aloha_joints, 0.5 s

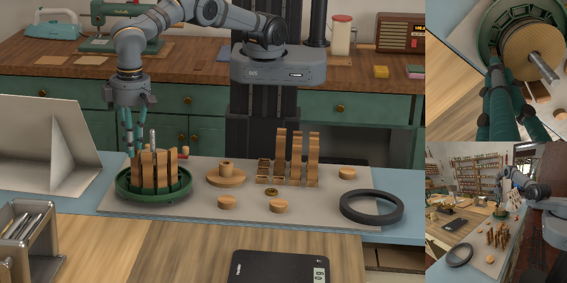R joints -3 42 60 48 -25 85 27, 607 -303 149, 0 0 -100, -100 1 0, 14. Torso joints 855. Camera 2239 97 894, -91 -11 -40, -12 99 1
[-0.057, 0.730, 1.049, 0.841, -0.431, 1.483, 0.478, 0.11, 0.855]

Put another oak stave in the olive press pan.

[-0.057, 0.734, 1.058, 0.842, -0.421, 1.472, 0.475, 0.07, 0.855]
